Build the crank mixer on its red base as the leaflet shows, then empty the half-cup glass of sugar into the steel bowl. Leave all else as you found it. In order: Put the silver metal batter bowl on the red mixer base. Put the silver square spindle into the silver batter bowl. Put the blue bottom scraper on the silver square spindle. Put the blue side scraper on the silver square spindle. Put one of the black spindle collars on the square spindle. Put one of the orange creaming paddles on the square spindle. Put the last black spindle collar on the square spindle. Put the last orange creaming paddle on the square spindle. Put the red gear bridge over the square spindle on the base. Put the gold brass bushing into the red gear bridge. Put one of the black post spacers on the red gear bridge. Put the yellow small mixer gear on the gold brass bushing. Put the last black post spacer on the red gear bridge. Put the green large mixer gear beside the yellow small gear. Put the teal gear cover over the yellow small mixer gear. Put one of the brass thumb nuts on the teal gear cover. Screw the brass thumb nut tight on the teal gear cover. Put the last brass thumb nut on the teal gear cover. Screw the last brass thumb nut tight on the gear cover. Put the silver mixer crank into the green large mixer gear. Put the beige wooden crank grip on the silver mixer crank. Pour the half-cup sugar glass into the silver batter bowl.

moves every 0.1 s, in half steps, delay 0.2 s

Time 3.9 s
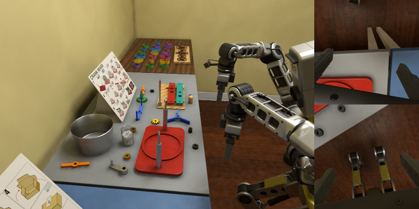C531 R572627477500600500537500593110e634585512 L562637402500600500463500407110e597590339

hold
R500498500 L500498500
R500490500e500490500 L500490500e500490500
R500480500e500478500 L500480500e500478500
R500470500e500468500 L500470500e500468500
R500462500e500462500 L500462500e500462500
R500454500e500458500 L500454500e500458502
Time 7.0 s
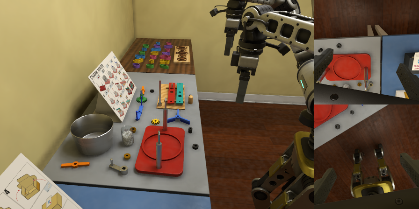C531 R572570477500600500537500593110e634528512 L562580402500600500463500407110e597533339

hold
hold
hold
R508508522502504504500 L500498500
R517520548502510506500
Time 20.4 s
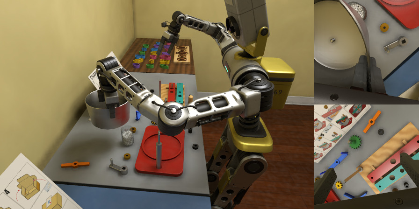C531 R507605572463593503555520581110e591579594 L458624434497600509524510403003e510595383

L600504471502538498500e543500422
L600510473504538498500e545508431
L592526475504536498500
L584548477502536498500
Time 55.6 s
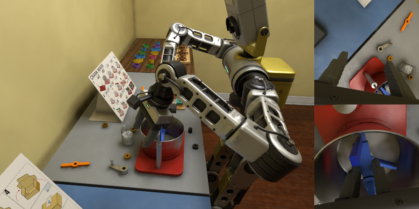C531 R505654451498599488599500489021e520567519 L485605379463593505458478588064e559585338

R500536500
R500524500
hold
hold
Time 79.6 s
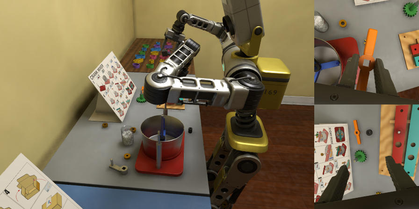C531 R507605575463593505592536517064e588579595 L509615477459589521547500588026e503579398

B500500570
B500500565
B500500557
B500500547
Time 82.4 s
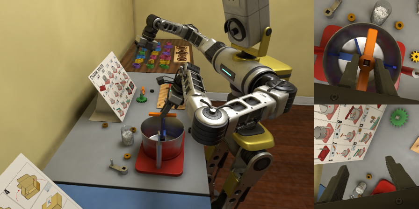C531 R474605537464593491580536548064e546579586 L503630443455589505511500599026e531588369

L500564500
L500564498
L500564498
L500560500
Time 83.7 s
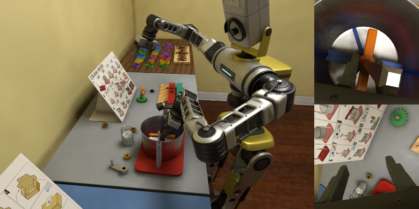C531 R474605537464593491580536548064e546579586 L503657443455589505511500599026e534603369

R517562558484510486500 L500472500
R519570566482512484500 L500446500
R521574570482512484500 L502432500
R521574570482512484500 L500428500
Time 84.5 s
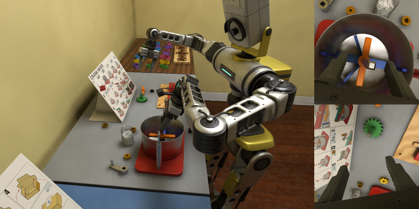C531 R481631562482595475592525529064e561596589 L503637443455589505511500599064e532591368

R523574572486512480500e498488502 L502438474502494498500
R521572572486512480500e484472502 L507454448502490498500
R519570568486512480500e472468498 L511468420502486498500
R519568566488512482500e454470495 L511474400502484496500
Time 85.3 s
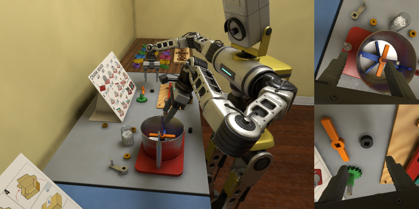C531 R489660590502590457599503510064e553589588 L506617421457590502498497600064e547583351

L513482390502484496500
L513482390502484498500
L513484392502484498500
L515484392502484496500
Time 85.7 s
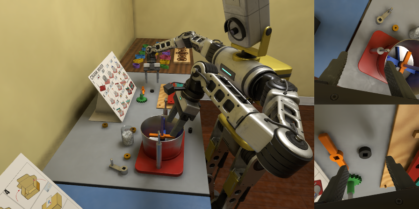C531 R490663593503589455600500508064e548588587 L510612394459591499485494599064e573584337

L515482390502484496500
L513482390502484498500
L513484392502484498500
L513484396500484498500
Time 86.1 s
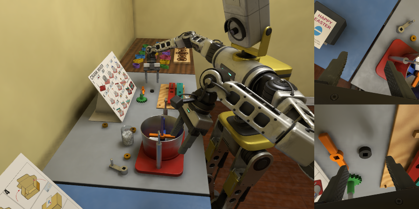C531 R490663593503589455600500508064e548588587 L513609370461592496473492596064e591585333

L511486414500486498500
L509490434500488498500
L504494464500494500500
L502498488
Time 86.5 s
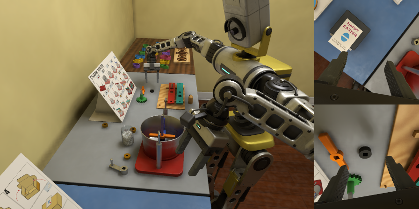C531 R490663593503589455600500508064e548588587 L516606352463593494464492593064e598585333

hold
hold
hold
hold
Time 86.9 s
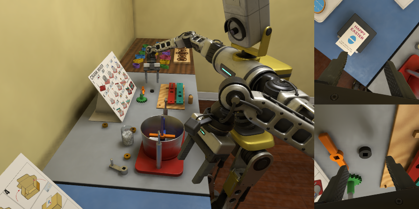C531 R490663593503589455600500508064e548588587 L516605347463593493461492592064e600585333

L498500502
hold
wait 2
R498520492500498498482
R496542482500496498500
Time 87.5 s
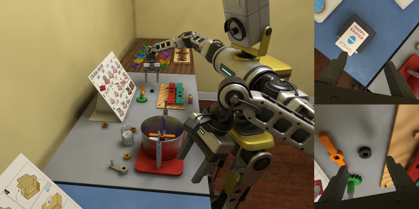C531 R490663593503589455600500508064e548588587 L516605347463593493461492592064e599585333

R498548476500494500500
R502544478500494500500
R502536482e492508494
R500528488e496512496
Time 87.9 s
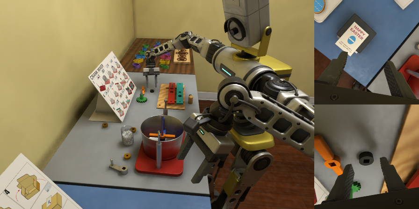C531 R490672588506589455599499512046e543588585 L516605347463593493461492592064e599585333

R500514494
R500504498
hold
hold
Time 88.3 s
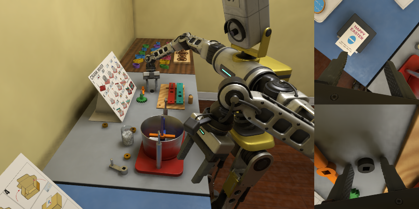C531 R490676587506589456599500512046e543590585 L516605347463593493461492592064e599585333

R500502500500500500460
R500502500500500500460
R502502500500500500460
R502500500500500500490
R502486500500500500490
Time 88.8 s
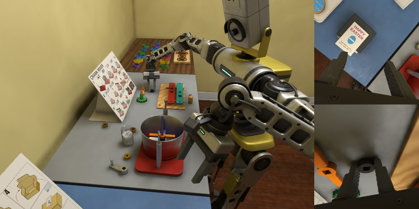C531 R490676587505589456599500512026e543590585 L516605347463593493461492592064e599585333

R500456500500498500490
R496440486
R494446464
R491458438e524496506
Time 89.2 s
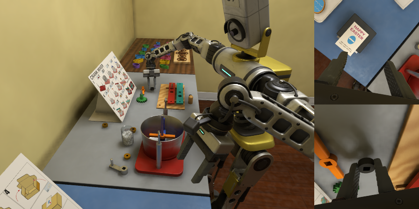C531 R490668586505590456599500513026e548589587 L516605347463593493461492592064e599585333

R487464412e514494504
R483466398500498500500 L500502500
R483466394
R483466394498498500500
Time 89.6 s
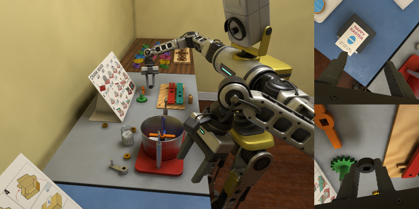C531 R487660568506590456599500513026e552588588 L516605347463593493461492592064e599584333

R485468394498498500500
R487468392498498498500
R489468392
R493468392498498500500
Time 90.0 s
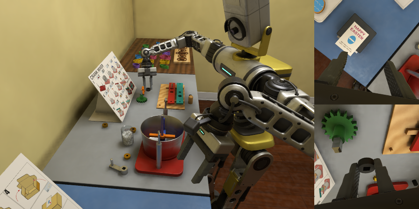C531 R484653545507590456599499515026e548587587 L516605347463593493461492592064e599584333

R497468392e462492488
R503468394500498500500e458494484
R507468394500498500500
R511468394
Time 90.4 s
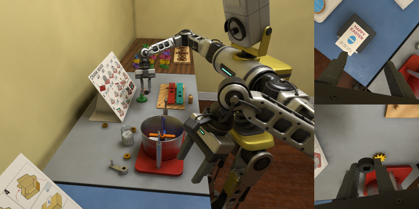C531 R484646521508590456599499516026e539585584 L516605347463593493461492592064e599585333

R515468394498498500500
R521468394
R525468394498498500500e448472461
R529468396500498500500
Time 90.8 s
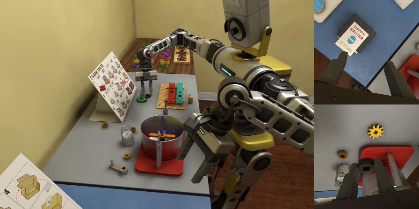C531 R487639498508589456598499517026e529581577 L516605347463593493461492592064e599585333

R531468398500498500500
R535468398
R535468398498498500500
R535468398e451464427
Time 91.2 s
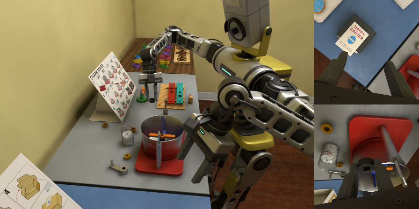C531 R494632476509590457598499519026e517575566 L516605347463593493461492592064e599585333

R535468398e455462421
R533472410500498500500e463468424
R527478428e475472436
R517484452
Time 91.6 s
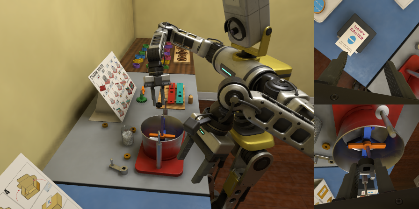C531 R502625454509590457598499520026e507567549 L516605347463593493461492592064e599584333

R508492480
R502498496
hold
hold
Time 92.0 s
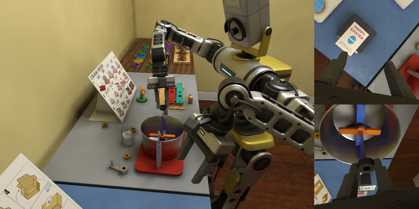C531 R504623448510590456598499520026e505565543 L516605347463593493461492592064e599585333

hold
R498502488
R496506474
R496510472
R498512478498502500500
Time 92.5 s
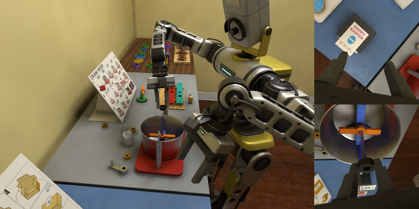C531 R504624446510589456598499520026e504565541 L516605347463593493461492592064e599585333

R498514490
R500514498
R500514500
R500512500
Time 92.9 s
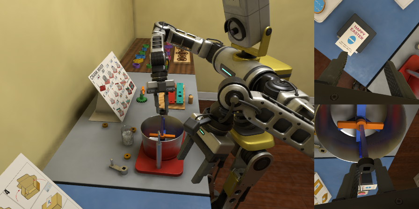C531 R504626443509589456598499519026e503566538 L516605347463593493461492592064e599585333

R500508500
hold
hold
hold
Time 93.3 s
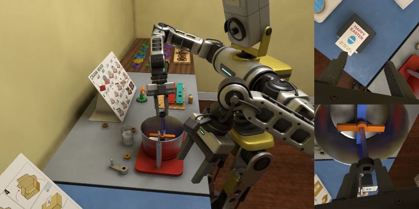C531 R504629443509589456598499519026e503567538 L516605347463593493461492592064e599585333

R500520500
R500542500
R500556500
R500558500
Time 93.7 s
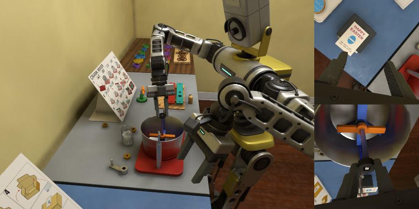C531 R504633443509589456598499519026e502569538 L516605347463593493461492592064e599585333

R500560500
R500558500e492520486
R500552500
R502544502
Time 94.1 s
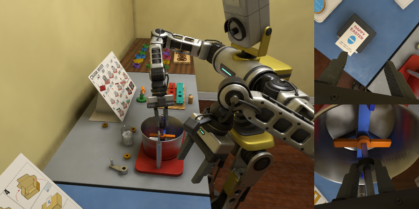C531 R504646443510589456598499519026e500574535 L516605347463593493461492592064e599584333

R502532502
R500522500
hold
R500504500
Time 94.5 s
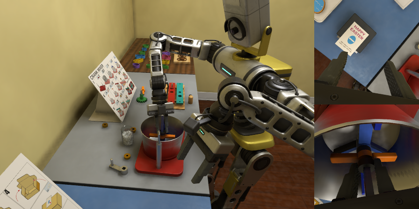C531 R504653443509589455598499519026e499578534 L516605347463593493461492592064e600584333

hold
hold
R500500500500500500538
hold
R500498500
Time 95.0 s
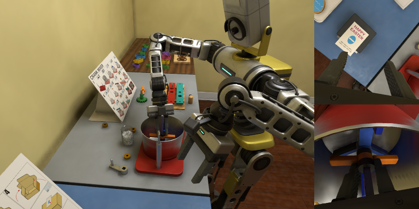C531 R504654443509589456598499519047e499578534 L516605347463593493461492592064e600584333

hold
R500484500
R500460500
R500440500
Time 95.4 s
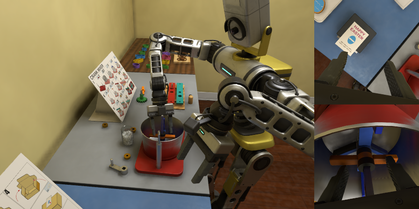C531 R504653443509589456598499519064e499577534 L516605347463593493461492592064e600584333

R500430500
R500426500
R500424500e512462508
R500424500e514458506
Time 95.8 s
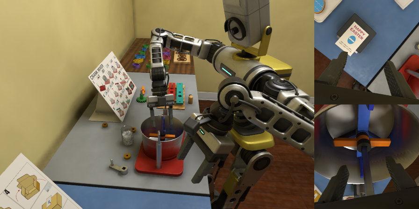C531 R504638443509589456598500519064e501571537 L516605347463593493461492592064e600584333

R498422500e514464506
R496432510500502500500e514474514
R494454528500504500500e516486528
R491476554502506500500
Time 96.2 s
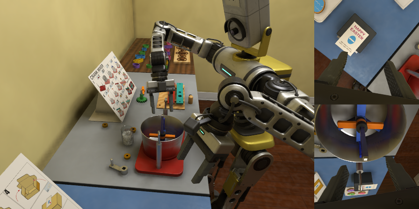C531 R503622444509589456598500519064e504563539 L516605347463593493461492592064e599585333

R485490580502506500500
R481498598500506500500
R481500606500508500500
R481500608500508500500
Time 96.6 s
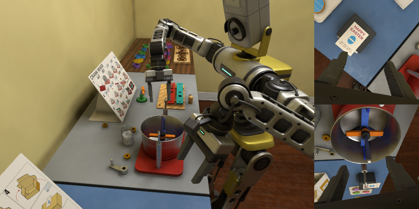C531 R500618459507589456599500514064e511565555 L516605347463593493461492592064e599585333

R481500608502506500500
R481500608502506500500e567528571
R479502608502508500500e569528563
R479504608502508500500e569532555
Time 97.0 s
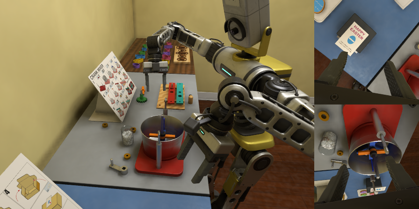C531 R496618483504589455600500509064e525572573 L516605347463593493461492592064e599585333

R479506608502508498500e565532545
R479510608500508500500
R479514608500508500500
R479518608502506500500
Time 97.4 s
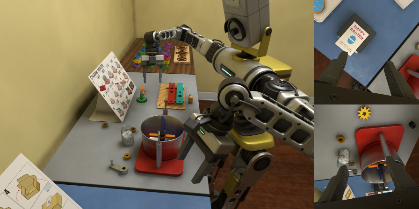C531 R491619506501589455600500502064e540580583 L516605347463593493461492592064e599585333

R479522606502506500500
R481528604502508500500
R481534604502508500500
R481538602502508500500
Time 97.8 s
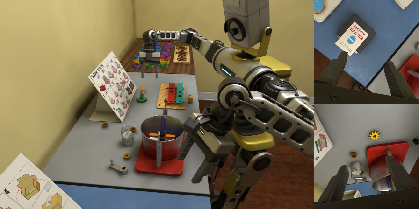C531 R487624529499589455600500497064e551586588 L516605347463593493461492592064e599585333

R481544600500508500500
R481550596500508500500
R483554594502508500500
R483556592502508500500
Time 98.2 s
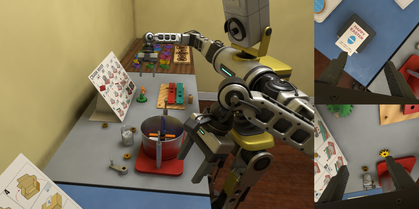C531 R483633551496589455600500491064e556589589 L516605347463593493461492592064e599585333

R483560590500508500500
R483562588500508500500
R483562588502508500500
R483562586502508500500
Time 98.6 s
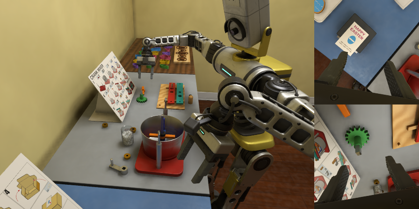C531 R479646571494589455599499486064e554588589 L516605347463593493461492592064e599585333

R483564586500508500500
R485558578500506502500
R487546564502506502500
R492530542
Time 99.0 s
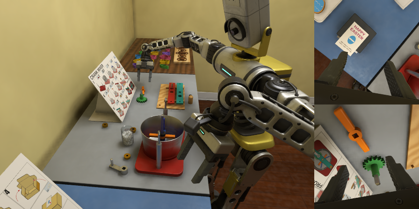C531 R476660589492589455598499481064e543589585 L516605347463593493461492592064e599585333

hold
R498502504
hold
hold
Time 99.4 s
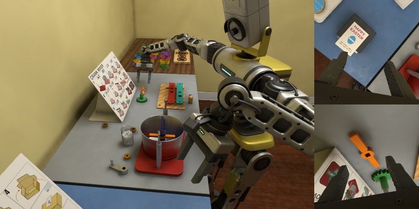C531 R474664594491589456598500479064e537590583 L516605347463593493461492592064e599585333

R500520490500500500482
R502540480500502500500e496502500
R500546476
R496540478
R496536482
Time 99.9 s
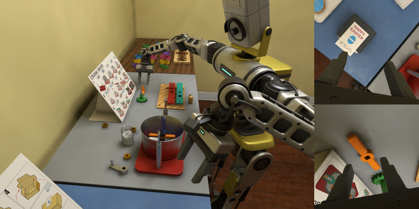C531 R475669591490589456598500478046e536591582 L516605347463593493461492592064e599585333

R496526486
R498514494
hold
hold
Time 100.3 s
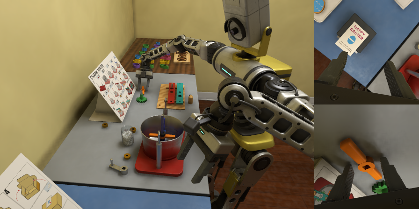C531 R474676588490589456598500478046e535593581 L516605347463593493461492592064e599585333

hold
R500500500500500500460
R500500500500500500460
R500500500500500500460
hold
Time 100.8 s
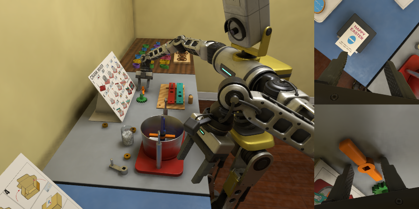C531 R474676588490589456598500478041e535593581 L516605347463593493461492592064e599585333

R500484498
R502456496500502500500
R504430484
R508412464498502500500
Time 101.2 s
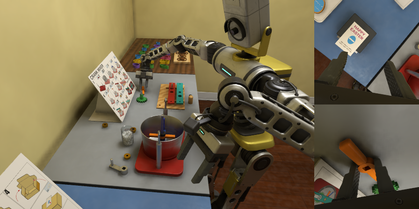C531 R474673587490589456598500478026e538591583 L516605347463593493461492592064e599585333

R511404452498502500500
R513404448500504500500
R513404446
R513404446498502498500
